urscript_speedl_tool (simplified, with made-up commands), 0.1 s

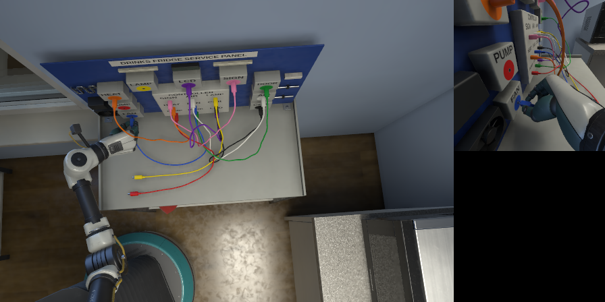R -317 1179 301, 10 72 69, 99 -16 2, 1, tips 16 36 124, 16 59 125, 6 45 62, -10 43 56, -22 41 51. Base. Camera 1270, 0 98 18, 100 0 0

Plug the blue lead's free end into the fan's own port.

speedl(in_tool([0.000, 0.000, 0.000, 0.00, 0.00, 0.00]), a=5)
rq_move(255)
set_thumb([0.007, 0.017, -0.017])
set_index([0.002, -0.012, -0.010])
set_middle([0.000, 0.000, 0.000])
set_ring([0.000, 0.000, 0.000])
set_little([0.000, 0.000, 0.000])
set_base([0.000, 0.000, 0.00])
